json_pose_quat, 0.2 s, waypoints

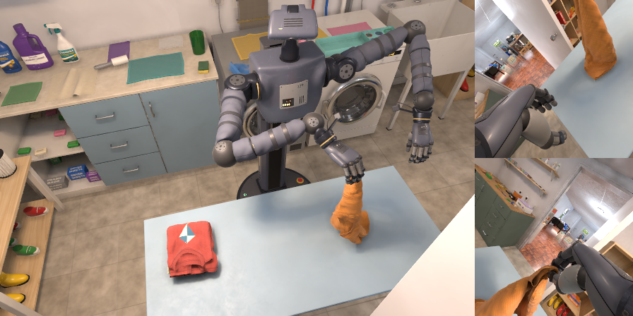R 573 34 374, 39 19 -90, 81 40 44, 0, tips 16 48 121, 20 62 126, 3 57 124, -12 54 122, -28 57 109. L 430 402 203, 8 -4 -100, -92 37 -9, 51, tips 15 -14 125, 21 -80 125, 4 -80 125, -13 -81 122, -28 -82 109. Base. Camera 1121 -456 1237, -65 13 -75, 26 96 -6
{"right": {"position": [0.573, 0.034, 0.374], "rotation": [0.120, 0.515, 0.827, 0.191], "gripper": 0.000, "thumb": [0.016, 0.048, 0.121], "index": [0.020, 0.062, 0.126], "middle": [0.003, 0.057, 0.124], "ring": [-0.012, 0.054, 0.122], "little": [-0.028, 0.057, 0.109]}, "left": {"position": [0.430, 0.402, 0.203], "rotation": [0.022, -0.559, 0.828, -0.037], "gripper": 0.051, "thumb": [0.015, -0.014, 0.125], "index": [0.021, -0.080, 0.125], "middle": [0.004, -0.080, 0.125], "ring": [-0.013, -0.081, 0.122], "little": [-0.028, -0.082, 0.109]}, "base": [0.000, 0.000, 0.000]}

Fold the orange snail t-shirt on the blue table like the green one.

{"right": {"position": [0.573, 0.006, 0.342], "rotation": [0.104, 0.518, 0.832, 0.168], "thumb": [0.019, 0.066, 0.112], "index": [0.020, 0.044, 0.118], "middle": [0.004, 0.052, 0.122], "ring": [-0.012, 0.055, 0.122]}, "left": {"thumb": [0.015, -0.014, 0.124], "little": [-0.027, -0.083, 0.110]}}
